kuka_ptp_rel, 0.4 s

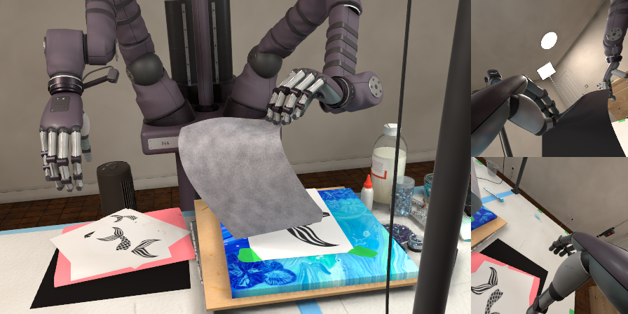R joints -25 21 -31 110 -19 14 9, 628 -300 226, 0 0 -100, 100 0 0, 114, tips 15 -24 137, 21 109 141, 4 109 141, -13 110 136, -28 111 118. L joints 18 36 11 108 -80 -65 25, 695 78 321, 46 -76 -47, -24 40 -88, 0, tips 14 -34 140, 22 -45 142, 4 -43 141, -13 -42 136, -27 -45 121. Torso joints 509. Camera 1434 -99 549, -92 12 -37, 15 99 -4

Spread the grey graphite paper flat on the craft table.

R: PTP_REL {A1 -0.05, A2 -0.03, A3 -0.05, A4 0.04, A5 -0.02, A6 -0.01, A7 0.02}
L: PTP_REL {A1 -7.34, A2 9.13, A3 3.88, A4 -8.30, A5 14.03, A6 7.68, A7 -10.01}
